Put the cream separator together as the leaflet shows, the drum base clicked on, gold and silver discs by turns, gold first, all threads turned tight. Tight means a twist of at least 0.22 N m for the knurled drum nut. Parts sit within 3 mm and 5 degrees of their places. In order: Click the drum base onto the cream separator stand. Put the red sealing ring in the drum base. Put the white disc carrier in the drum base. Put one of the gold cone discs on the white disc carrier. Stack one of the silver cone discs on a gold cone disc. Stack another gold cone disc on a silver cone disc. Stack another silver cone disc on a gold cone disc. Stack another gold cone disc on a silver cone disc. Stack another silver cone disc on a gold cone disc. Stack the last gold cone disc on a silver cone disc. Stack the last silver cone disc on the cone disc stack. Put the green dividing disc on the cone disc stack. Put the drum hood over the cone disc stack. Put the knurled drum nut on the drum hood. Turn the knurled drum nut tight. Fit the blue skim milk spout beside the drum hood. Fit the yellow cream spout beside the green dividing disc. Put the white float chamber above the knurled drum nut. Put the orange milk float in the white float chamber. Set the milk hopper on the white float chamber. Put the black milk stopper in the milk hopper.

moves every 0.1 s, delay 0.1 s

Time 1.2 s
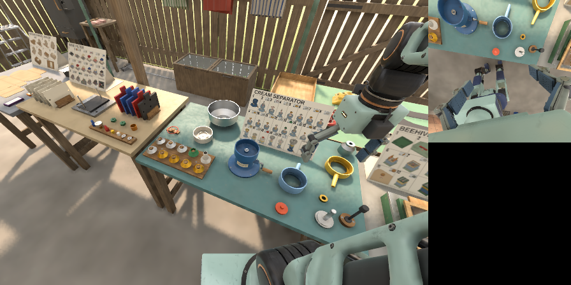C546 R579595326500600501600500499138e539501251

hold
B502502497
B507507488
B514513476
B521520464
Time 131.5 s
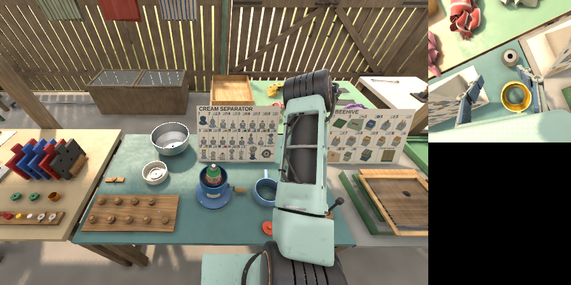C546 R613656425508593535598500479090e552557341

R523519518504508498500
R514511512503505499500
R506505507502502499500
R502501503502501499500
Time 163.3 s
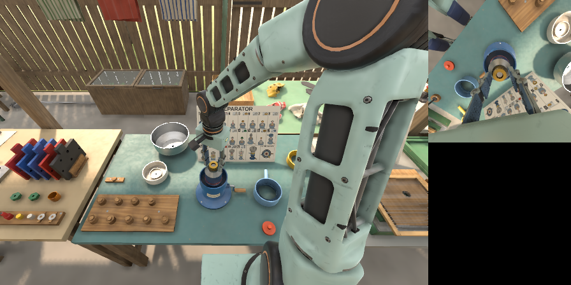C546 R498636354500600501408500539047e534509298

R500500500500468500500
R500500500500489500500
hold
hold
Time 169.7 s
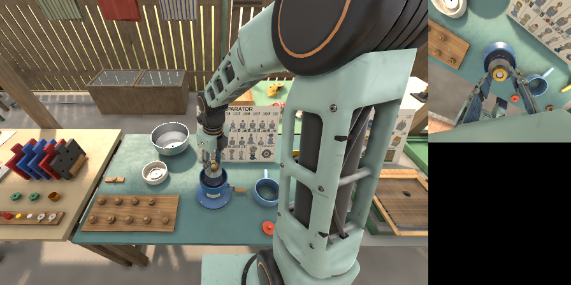C546 R498637354500600501560499580048e525508295

R500500500500448500500
R500500500499447500500
R500500500499447500500
R500500500500448500500
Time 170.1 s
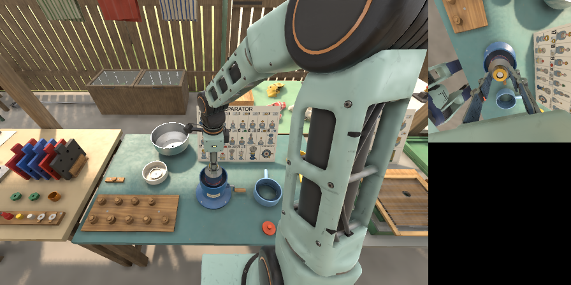C546 R498637354500600501486499599048e529508296

R500500500500448500500
R500500500500448500500
R500500501500449500500
R500500500500452500500
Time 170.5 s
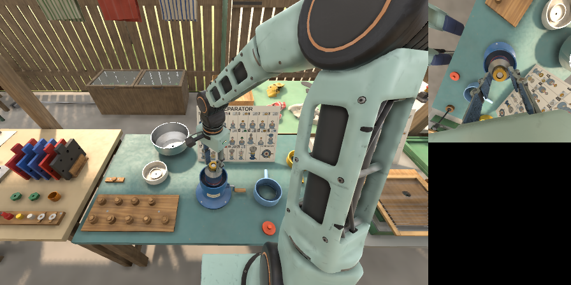C546 R498637354500600501420500560047e533509298

R500500500500470500500
R500500500500490500500
hold
hold
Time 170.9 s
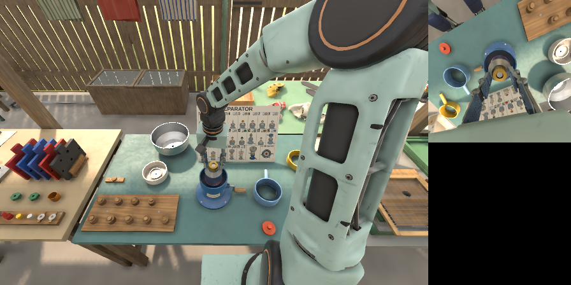C546 R498637354500600501402500518048e536509299

R500500500500501500477
R500500500500502500500
R500500500500510500500
R500500500500521500500
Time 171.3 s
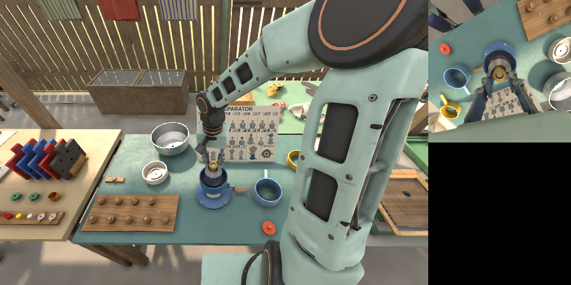C546 R498637354500600501402500521034e535509299

R500500500500534500500
R500500500500545500500
R500500500500550500500
R500500500500551500500
